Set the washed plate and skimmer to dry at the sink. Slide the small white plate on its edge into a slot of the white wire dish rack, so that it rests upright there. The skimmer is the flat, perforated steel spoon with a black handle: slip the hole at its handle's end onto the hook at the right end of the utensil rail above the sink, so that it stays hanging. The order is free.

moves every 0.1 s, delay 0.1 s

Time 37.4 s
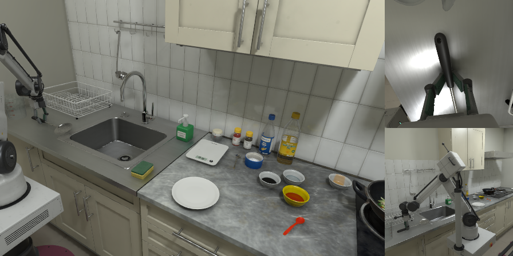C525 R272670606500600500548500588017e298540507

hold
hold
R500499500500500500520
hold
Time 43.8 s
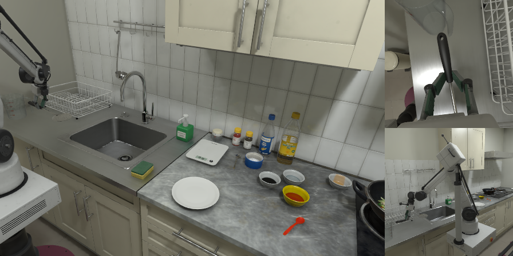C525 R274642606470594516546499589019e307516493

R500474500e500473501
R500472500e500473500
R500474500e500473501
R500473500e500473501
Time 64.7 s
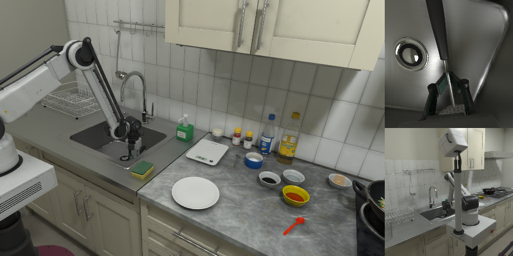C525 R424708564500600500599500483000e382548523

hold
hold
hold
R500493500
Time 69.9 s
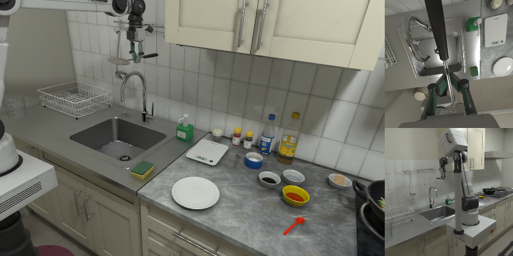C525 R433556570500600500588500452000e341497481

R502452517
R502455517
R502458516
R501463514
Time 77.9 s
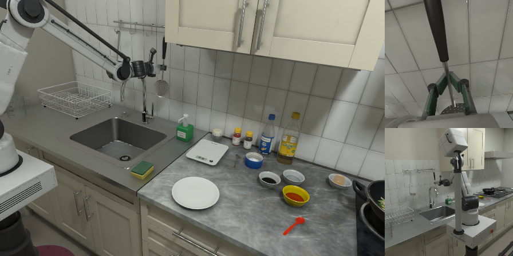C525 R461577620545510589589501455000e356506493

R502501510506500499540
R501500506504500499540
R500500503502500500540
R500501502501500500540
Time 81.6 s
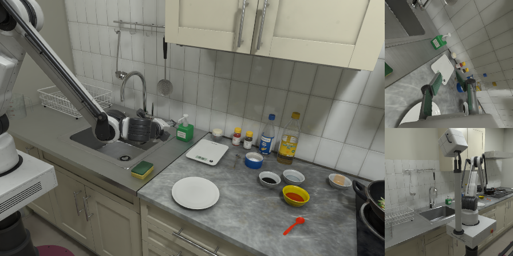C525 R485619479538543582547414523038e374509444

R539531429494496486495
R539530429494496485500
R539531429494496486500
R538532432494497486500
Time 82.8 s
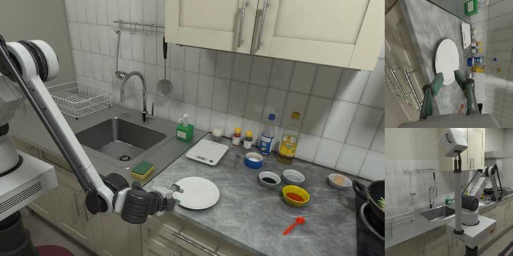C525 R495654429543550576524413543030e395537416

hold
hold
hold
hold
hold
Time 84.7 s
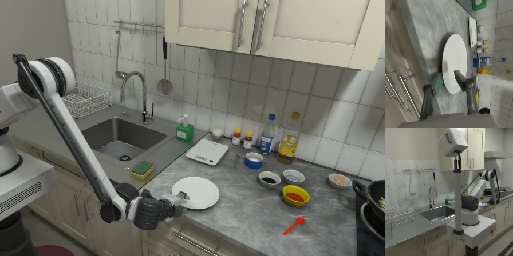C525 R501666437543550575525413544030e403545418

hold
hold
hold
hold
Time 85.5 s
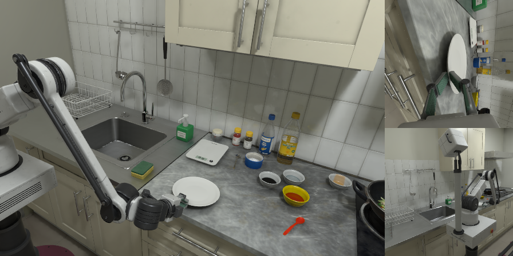C525 R501665437542551575525414545005e403545418

R500474505489501501500
R500467505486500502500
R501464507484500502500
R501463508483500502500
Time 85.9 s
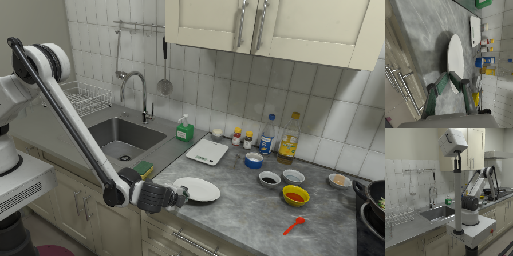C525 R502656438538563568531422555005e397534424

R501464511482501502500
R501466512481501502500
R502468514481500503500
R502470516481500503500
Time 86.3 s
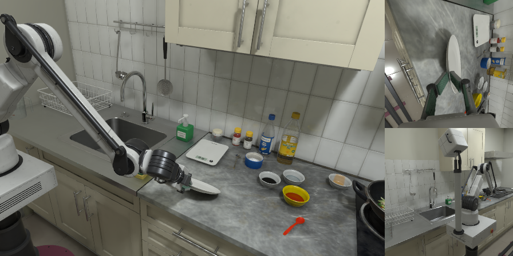C525 R504645442531578554539438568005e390523433

R502472516481500503500
R502473517481500502500
R502475518480500502500
R502476518480500502500
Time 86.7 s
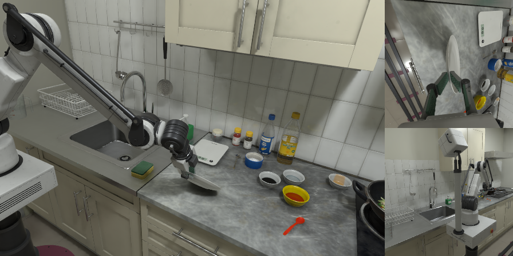C525 R507635447520592535546460580005e387518441

R503477519480500503500
R502478519481500503500
R502479518482500502500
R502482517484500502500
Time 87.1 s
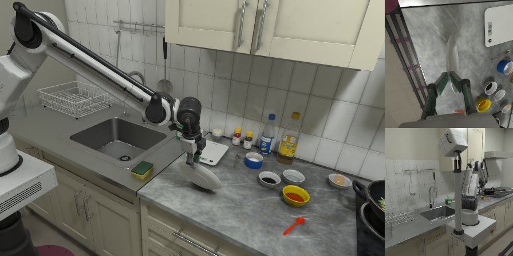C525 R509629452510598518549479585005e388519448

R502485513487500501500
R501489510490500501500
R501492506
R500495502497500500500
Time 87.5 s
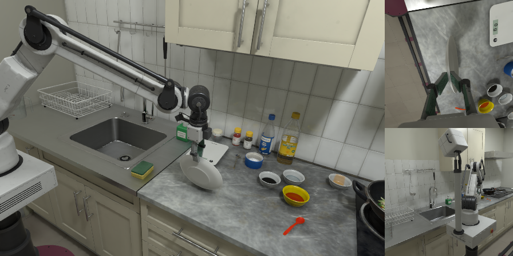C525 R511625455504600506550492586005e390520453

hold
hold
hold
R496491501499499501500
R491482502496498501500
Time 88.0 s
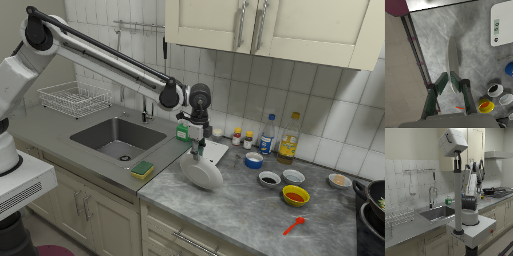C525 R511625455504600505550493587005e390520453

R485469504493497501500
R478459505490495501500
R466453508489493501500
R452452512488490501500
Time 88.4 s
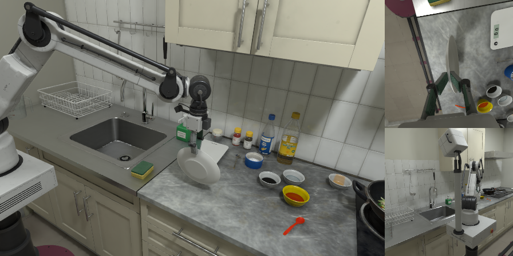C525 R506613459499600497545503589005e385516456

R438458517488488500500
R427465520489486500500
R422473522490486499500
R419476522491486499500
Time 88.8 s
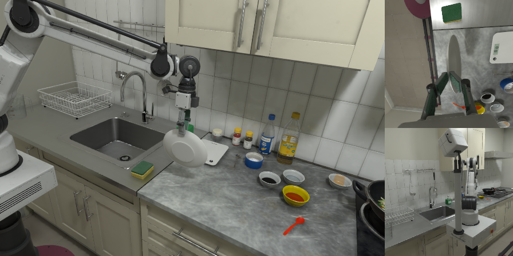C525 R491602471496599486533515593005e369506463

R418478523493486499500
R418479523494486499500
R417481522495486499500
R417482522496486499500
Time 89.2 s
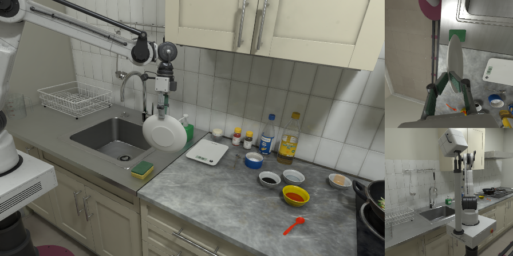C525 R466594490498597476516524596005e351497466

R417484522498487499500
R417486521500487499500
R416488521501487498500
R415489521502487498500
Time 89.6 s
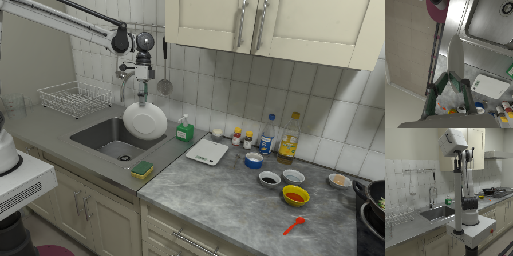C525 R446589505502596474503526596005e334492465

R415489521502488498500
R416489521502488498500
R416489521503488498500
R416489521503487499500
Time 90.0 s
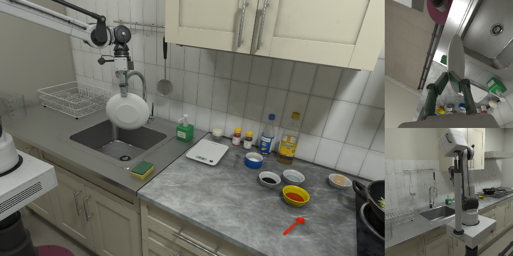C525 R422586522510596475490526596005e320490460

R415490521503487499500
R415490522503487499500
R415491523502487498500
R415492523502487498500
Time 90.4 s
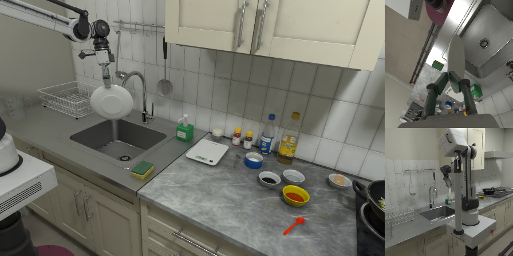C525 R399583539517596478476525594004e313490454

R416493524503487498500
R415494525503487498500
R415494525503487499500
R415495525503487499500
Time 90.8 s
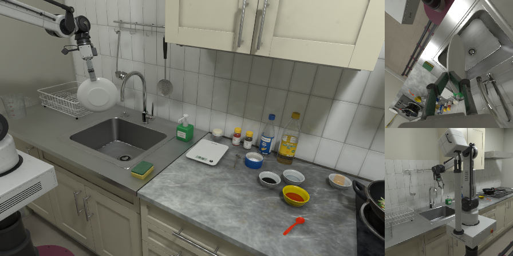C525 R376581556524595482464526590004e313490454

R415496526503487499500
R415497526503487498500
R414498527502486498500
R414498527502486498500
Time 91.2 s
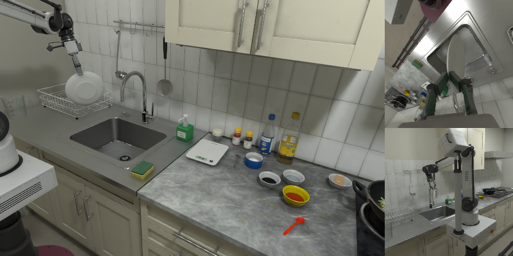C525 R353580574529595488452526584004e314490461

R414498527503486498500
R414498527503486498500
R415499530503487498500
R417501534502487499500
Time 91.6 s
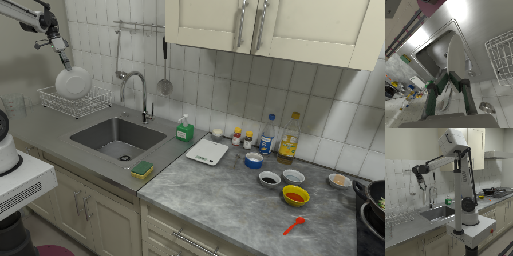C525 R328579594535593494439528574004e312492474

R422504541502488499500
R427507549502488499500
R435511559503489498500
R443514566502491499500
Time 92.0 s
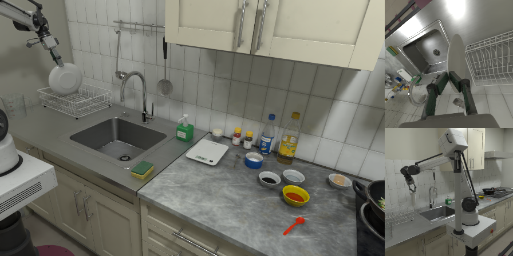C525 R312581614538593499431529566004e306497494

R454517569502492499500
R463517568502494499500
R470516561502495499500
R476513552502496500500
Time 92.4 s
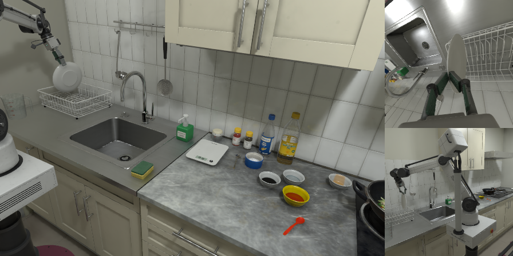C525 R305587642540592504426530560004e302509515

R482510540501497500500
R488507530501497500500
R494504518
hold
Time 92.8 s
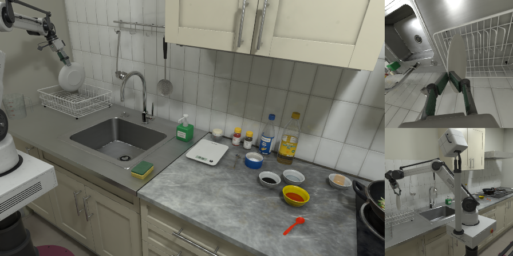C525 R305590654540591505424530558004e301517526

hold
hold
hold
R501508499
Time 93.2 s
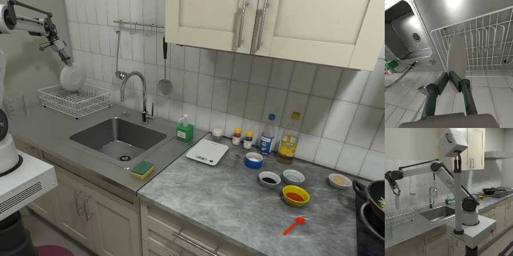C525 R305590655540591506424530557004e301517526

R502517497
R503527496
R503530495
R501532496500500499500
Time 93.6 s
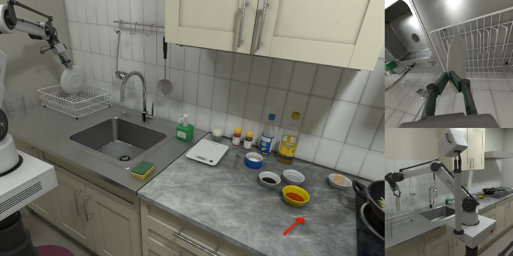C525 R305597654540591506424530557004e301517526

R497532498500500498500
R491532500499500497500
R488531501499500496500
R487529501499500494500
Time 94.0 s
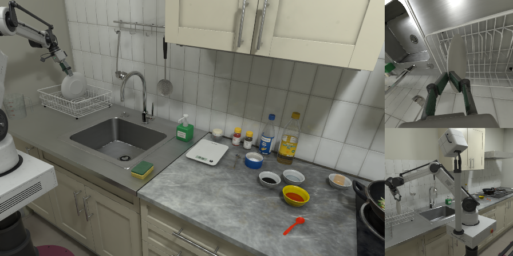C525 R303610654543590504424533556004e299521530

R487526501499500493500
R489521501499500493500
R491517501499500494500
R494513501500500495500
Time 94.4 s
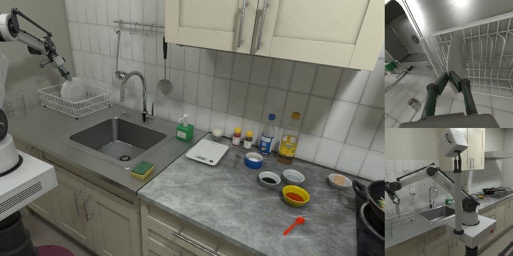C525 R300617656549587500427541555004e295528536

R495511500500500495500
R496507500
hold
hold
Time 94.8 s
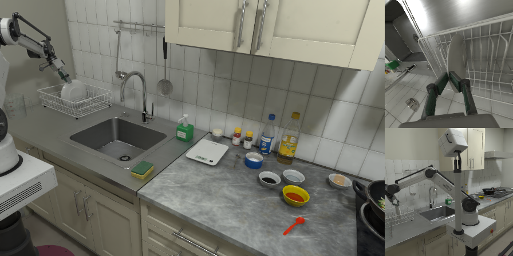C525 R299619657552586499428544554004e294531538

hold
hold
R500501500500500500534
hold
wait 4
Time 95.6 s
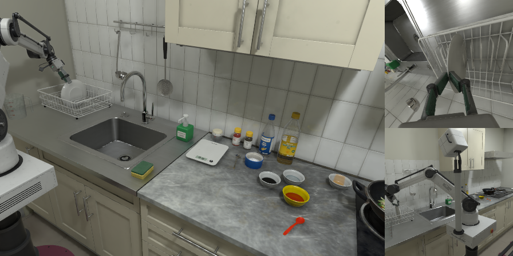C525 R299620657552586499428544554015e294531538

hold
hold
hold
hold
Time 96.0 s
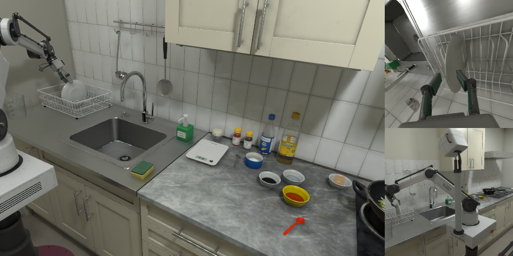C525 R299620657552586499428544554040e294531538

R499495499
R497488499
R494478497
R492471494
R491467487
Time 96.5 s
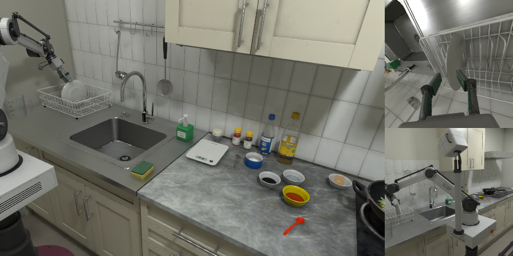C525 R297614657552586499428544554040e293530537

R490466476
R489467465
R488467456
R488469453
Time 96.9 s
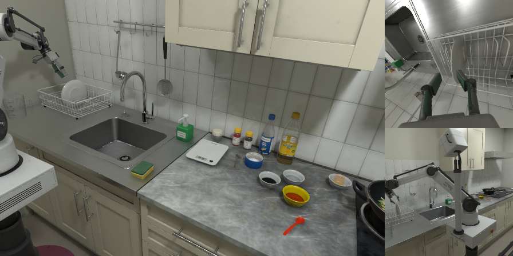C525 R291604650551586499428544554040e292522529

R490471454
R491476461
R493482470
R495488480
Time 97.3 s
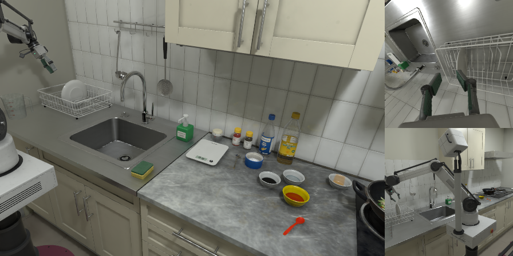C525 R282594637552586500428544554040e290514520

hold
hold
hold
hold
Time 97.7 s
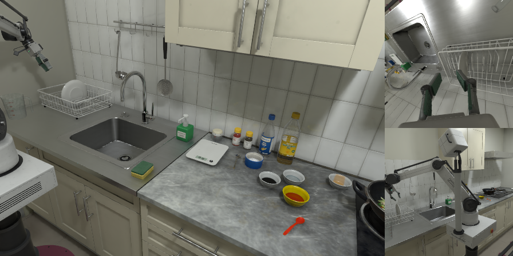C525 R281593635552586499428544554040e290513518

hold
hold
hold
hold
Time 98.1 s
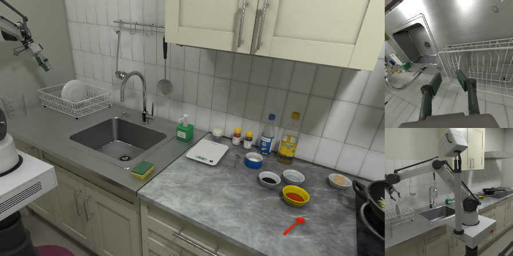C525 R281593635552586499428544554040e290513518

hold
hold
hold
hold
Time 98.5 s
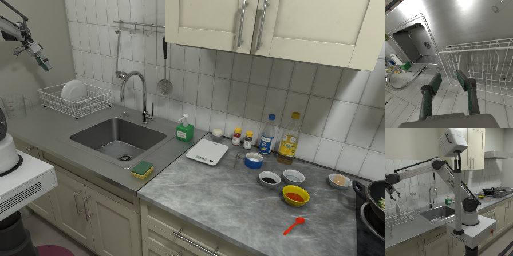C525 R281593635552586499428544554040e290513518

done
